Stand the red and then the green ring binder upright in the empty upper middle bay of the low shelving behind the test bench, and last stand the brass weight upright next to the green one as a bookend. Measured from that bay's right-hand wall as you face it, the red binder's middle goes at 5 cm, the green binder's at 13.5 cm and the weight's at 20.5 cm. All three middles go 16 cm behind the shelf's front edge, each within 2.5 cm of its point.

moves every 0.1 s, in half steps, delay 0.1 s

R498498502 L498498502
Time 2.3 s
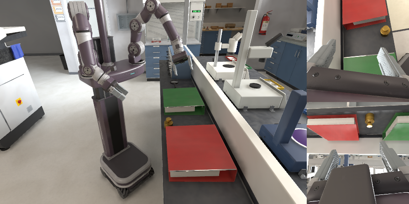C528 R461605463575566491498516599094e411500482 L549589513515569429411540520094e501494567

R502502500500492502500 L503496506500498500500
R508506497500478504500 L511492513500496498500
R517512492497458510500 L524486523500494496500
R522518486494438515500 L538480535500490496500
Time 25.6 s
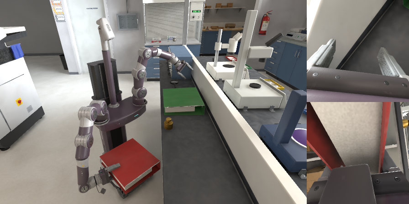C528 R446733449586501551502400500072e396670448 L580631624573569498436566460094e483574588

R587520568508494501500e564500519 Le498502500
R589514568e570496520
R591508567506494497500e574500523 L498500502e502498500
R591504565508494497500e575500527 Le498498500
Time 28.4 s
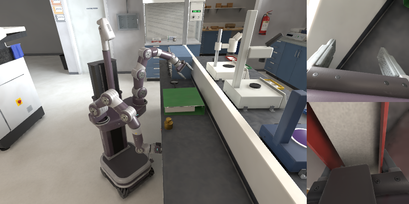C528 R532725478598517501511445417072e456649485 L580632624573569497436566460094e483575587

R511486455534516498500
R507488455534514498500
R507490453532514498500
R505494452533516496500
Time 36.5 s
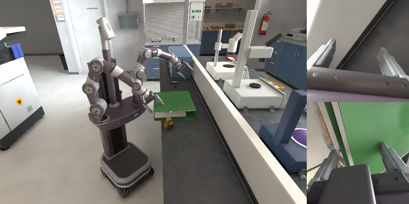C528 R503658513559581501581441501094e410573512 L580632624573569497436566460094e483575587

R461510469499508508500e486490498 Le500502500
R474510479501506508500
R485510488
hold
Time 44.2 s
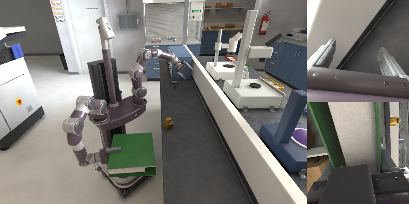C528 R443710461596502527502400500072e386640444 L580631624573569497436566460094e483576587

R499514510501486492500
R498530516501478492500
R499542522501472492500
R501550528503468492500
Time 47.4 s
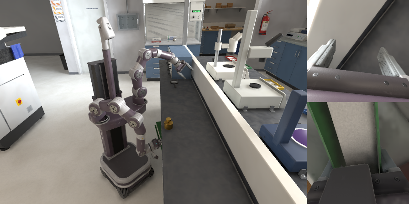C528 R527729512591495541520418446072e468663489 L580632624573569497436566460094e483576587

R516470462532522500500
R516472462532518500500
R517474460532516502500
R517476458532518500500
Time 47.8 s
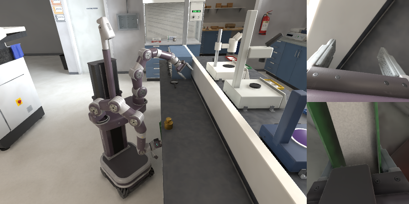C528 R531723503597491524513437423072e469661490 L580632624573569497436566460094e483576587

R517480458532518500500
R515482459534514500500
R511486457534514498500
R509490455534514498500
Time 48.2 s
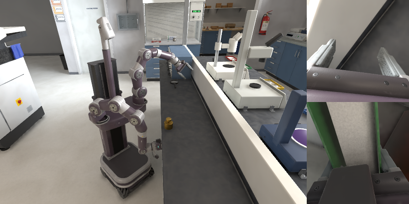C528 R534721495599487511505457410072e469660490 L580632624573569497436566460094e483576587

R509492455532516498500
R507496455532516498500
R503500456530516497500
R501502456528514497500
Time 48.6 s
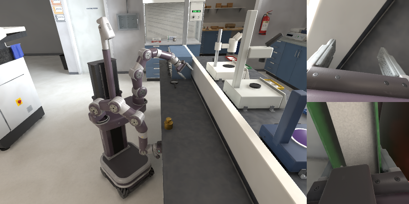C528 R536721484599485495493486401072e469662489 L580632624573569497436566460094e483576587

R501502458527514497500
R502502468518510498500
R500500480510506499500
R499498490504504500500
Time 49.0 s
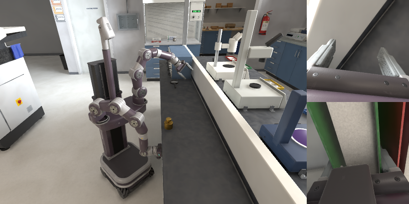C528 R537722478598485488488500401072e469663488 L580632624573569497436566460094e483576587

R498496496500504500500
hold
hold
R498498500498502500510
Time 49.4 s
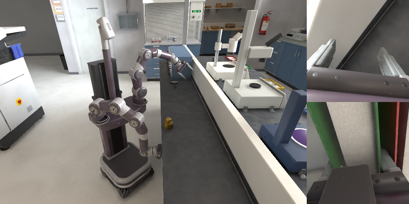C528 R537722478598485487487501401072e469663488 L580632624573569497436566460094e483576587

R494498501498502500506
R484498502
R467500506
R443498510
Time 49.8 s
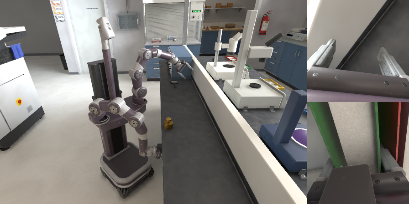C528 R534722478598485486486500401078e469663488 L580632624573569497436566460094e483576587

R424498512500500502500
R416492513502500504500
R418482511501500508496
R431468504502502518500
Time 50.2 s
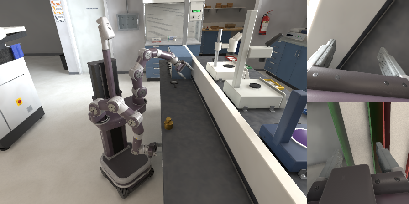C528 R517720480598489486486500401074e466658486 L580632624573569497436566460094e483576587

R444452500505502527496
R452440497507502531500
R458430495506502533497
R467418492507504531500
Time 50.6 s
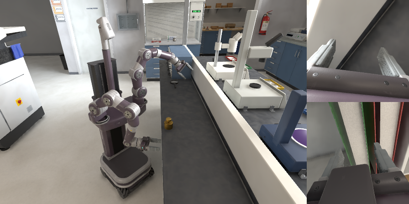C528 R506706479598515484483500401067e462635483 L580632624573569497436566460094e483576587

R473408491507506527497
R479398490505508523500
R483392488506508521500
R489390491506508521500
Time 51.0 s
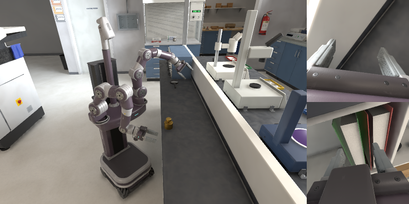C528 R503688477593530480479500402064e449602488 L580632624573569497436566460094e483576587

R493390493504510521500
R500388496504508519500
R508388499506508517500
R514394500506508515500
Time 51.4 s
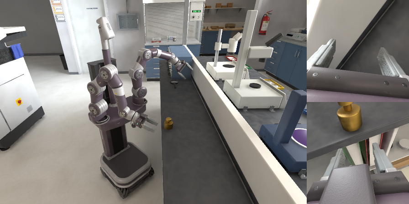C528 R503665476587542475473500404064e425578501 L580632624573569497436566460094e483576587

R520402502505506513500
R532422498503504510500
R541446493503502506500
R537472492502500504500
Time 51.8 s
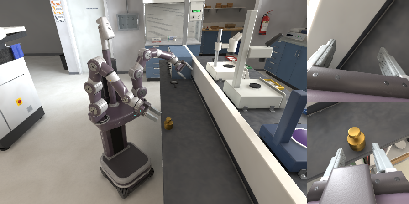C528 R509649476583550474470500405064e414572507 L580631624573569497437566460094e483576587

R527488493
R515494496
hold
hold
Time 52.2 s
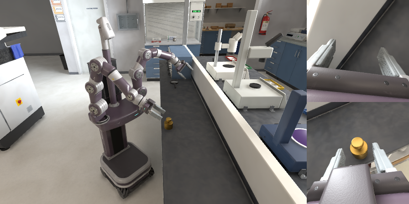C528 R513647475582550474470500405064e416572507 L580632624573569497436566460094e483576587

hold
hold
R507506495500500500497
R515512492
R523518489500500498497
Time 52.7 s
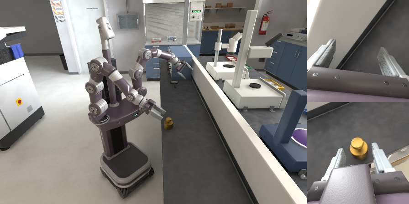C528 R515648475582551474470500405061e418573506 L580632624573569497436566460094e483576587

R530520487500500498493
R532520486
R528520487
R519516490
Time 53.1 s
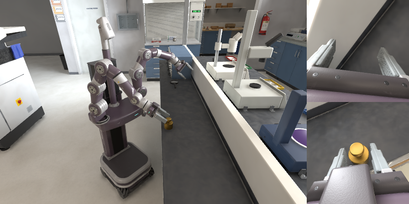C528 R522653472582550474470500405054e426576503 L580632624573569497436566460094e483576587

R513510493
hold
R500500500500500500497
hold
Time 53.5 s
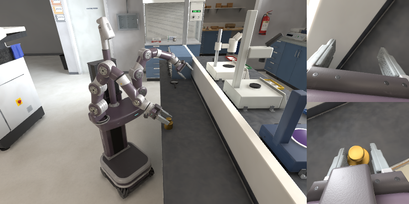C528 R524654472582550474470500405051e429577502 L580632624573569497436566460094e483576587

R498498500500500500460
R498498500500500500460
R498498498500500500490
R498498498500500500490
R498498498500500500490
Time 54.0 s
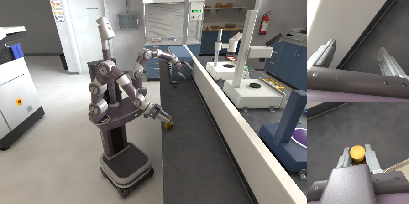C528 R524654472582550474470499405033e429577502 L580632624573569497436566460094e483576587

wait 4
R494490499
R486482500
R467472504500498498500
R449466510500496496500
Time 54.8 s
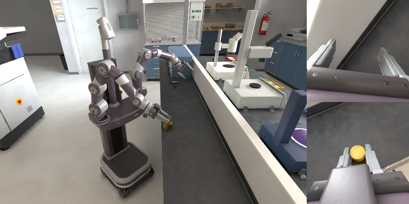C528 R521652472582551474470500405033e425575503 L580632624573569497436566460094e483576587

R426476516500494498500
R416494515498492498500
R426526514498492498500
R448558512500490498500
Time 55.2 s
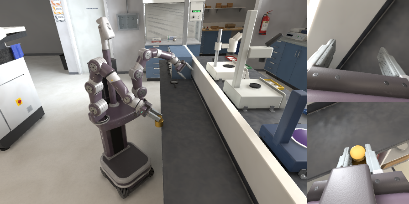C528 R505653475584550479475500403033e414573506 L580631624573569497436566460094e483576587

R473586511500490500500
R486602513500490500500
R492608513500490500500
R494608515500492500500
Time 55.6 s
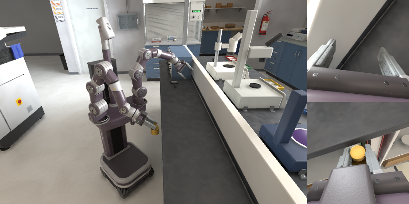C528 R502674477585550485483500401033e429581497 L580632624573569497436566460094e483576587

R498608516500494500500
R500608518500494500500
R500608520
R500608520500496500500
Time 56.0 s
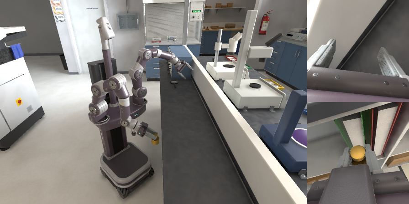C528 R503698481586550488486500401033e449600489 L580632624573569497436566460094e483576587

R503602527
R508596537
R516588552
R523582563500502502500
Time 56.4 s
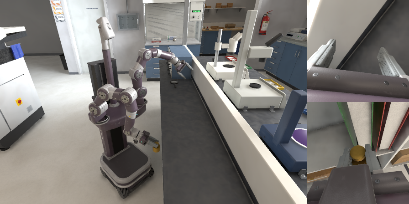C528 R505720488586550489487500401033e463623491 L580632624573569497436566460094e483576587

R528574570500504500500
R532570572502506500500
R545558562502510500500
R561546545500518500500
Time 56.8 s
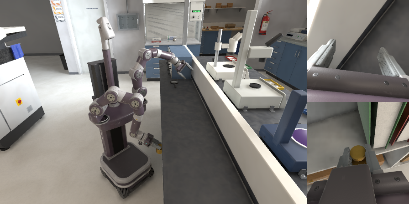C528 R513736501585550484482500402033e470638510 L580632624573569497436566460094e483576587

R582530523500526498500
R596518509502532498500
R603508498502534498500
R601506493502534498500
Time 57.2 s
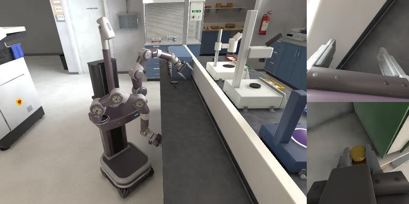C528 R533743503579550465461499408033e474646521 L580632624573569497436566460094e483576587

R594504487502530498500
R585504479502524498500
R572504470502516498500
R558504464502510498500
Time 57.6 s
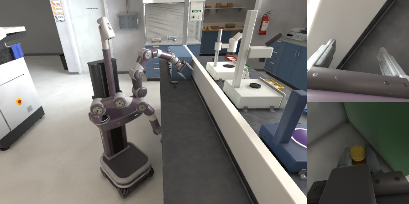C528 R551746498571551451444499417033e477656522 L580632624573569497436566460094e482576587

R542504469500508498500
R529504479
R513502489
R504498496
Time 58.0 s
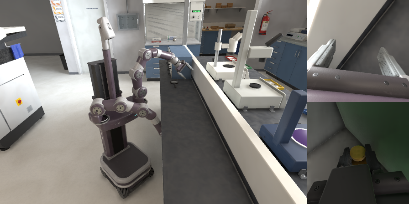C528 R558749493570550449441499419033e477663519 L580632624573569497436566460094e482576587

R500498500500500498500
hold
hold
R500502500502500500510
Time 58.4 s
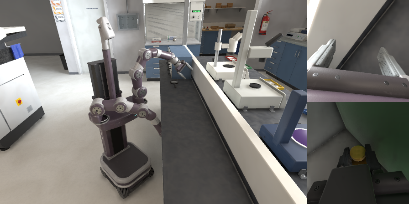C528 R558749493570550448441499419033e477664519 L580632624573569497436566460094e483576587

R498500502502500500508
R491496505
R483488512
R467480522500498500500
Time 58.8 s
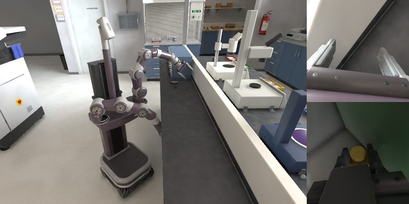C528 R556748494570550449441500419041e477661520 L580632624573569497436566460094e483576587

R454472531500496500500
R437470539500492500500
R423472542500488500500
R411474536500480500500
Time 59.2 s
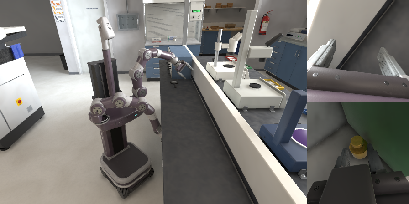C528 R544742502573550453446500416041e475649524 L580632624573569497436566460094e483576587

R408476530500472502500
R409480520500468502500
R416484511502468502500
R435488507502474502500
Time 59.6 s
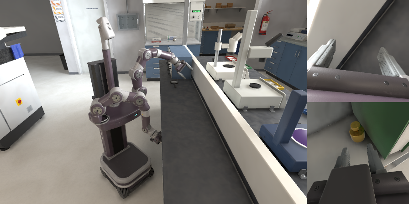C528 R525738506581551470466500406041e471639522 L580632624573569497436566460094e483576587

R455492503500482500500
R478496501500490500500
hold
hold
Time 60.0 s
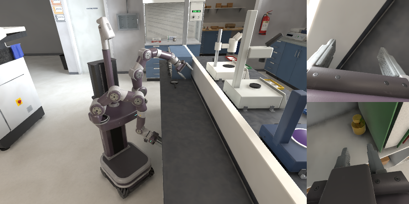C528 R519737506583552478474500404041e470638519 L580632624573569497436566460094e483576587

hold
hold
R498498500
hold
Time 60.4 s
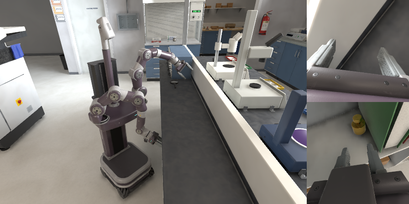C528 R519737506582552477474500404041e470638519 L580632624573569497436566460094e483576587

hold
hold
hold
hold
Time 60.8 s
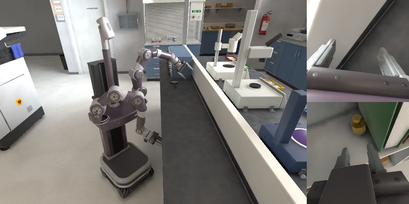C528 R519737506582552477474500404041e470638519 L580632624573569497436566460094e483576587

done
